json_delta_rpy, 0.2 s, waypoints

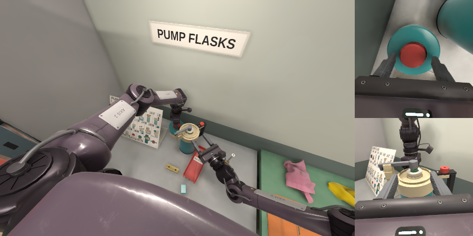R 474 53 260, 61 79 -1, 79 -61 0, 66. L 610 250 134, 0 0 -100, -92 -38 0, 74. Camera 128 31 847, 58 26 -77, 40 -92 0

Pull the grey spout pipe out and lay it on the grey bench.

{"right": {"position": {"x": -0.5, "y": 0.1, "z": 0.2}}, "left": {"position": {"x": -15.6, "y": -11.8, "z": 76.8}, "rotation": {"roll": 1.0, "pitch": 0.2, "yaw": 6.7}, "grip": 0.60}}
